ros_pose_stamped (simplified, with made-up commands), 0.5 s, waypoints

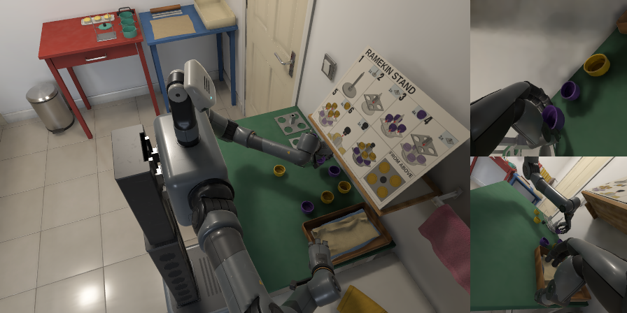R 377 -293 96, 21 18 -96, 39 89 25, 58, tips 17 10 124, 27 84 125, 6 84 124, -16 84 121. L 621 125 74, 3 27 -96, -100 -5 -4, 45, tips 17 -17 123, 26 -78 125, 6 -79 124, -15 -73 121. Base. Camera 5 -607 1148, 18 62 -77, 95 -30 -1
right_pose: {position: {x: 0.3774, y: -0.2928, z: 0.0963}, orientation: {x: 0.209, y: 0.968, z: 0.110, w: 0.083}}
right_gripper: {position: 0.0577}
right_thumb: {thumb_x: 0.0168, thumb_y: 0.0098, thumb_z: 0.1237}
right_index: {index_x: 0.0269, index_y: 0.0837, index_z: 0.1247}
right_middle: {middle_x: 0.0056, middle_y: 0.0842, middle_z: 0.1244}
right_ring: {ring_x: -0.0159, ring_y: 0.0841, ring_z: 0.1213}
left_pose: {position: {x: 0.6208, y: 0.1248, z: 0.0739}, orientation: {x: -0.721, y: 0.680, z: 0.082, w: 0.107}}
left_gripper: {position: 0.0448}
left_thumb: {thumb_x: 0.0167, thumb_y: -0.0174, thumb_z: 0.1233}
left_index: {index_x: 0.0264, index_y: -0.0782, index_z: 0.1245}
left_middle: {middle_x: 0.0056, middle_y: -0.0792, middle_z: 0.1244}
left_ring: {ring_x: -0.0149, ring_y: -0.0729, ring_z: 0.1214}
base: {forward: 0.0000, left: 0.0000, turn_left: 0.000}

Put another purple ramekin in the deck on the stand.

right_pose: {position: {x: 0.3773, y: -0.2927, z: 0.0963}, orientation: {x: 0.209, y: 0.968, z: 0.110, w: 0.083}}
right_gripper: {position: 0.0580}
right_thumb: {thumb_x: 0.0168, thumb_y: 0.0095, thumb_z: 0.1237}
right_index: {index_x: 0.0266, index_y: 0.0839, index_z: 0.1247}
right_middle: {middle_x: 0.0056, middle_y: 0.0844, middle_z: 0.1244}
right_ring: {ring_x: -0.0156, ring_y: 0.0843, ring_z: 0.1213}
left_pose: {position: {x: 0.6519, y: 0.1770, z: 0.0736}, orientation: {x: -0.721, y: 0.680, z: 0.080, w: 0.108}}
left_gripper: {position: 0.0301}
left_thumb: {thumb_x: 0.0169, thumb_y: -0.0222, thumb_z: 0.1229}
left_index: {index_x: 0.0264, index_y: -0.0755, index_z: 0.1248}
left_middle: {middle_x: 0.0056, middle_y: -0.0755, middle_z: 0.1239}
left_ring: {ring_x: -0.0150, ring_y: -0.0728, ring_z: 0.1214}
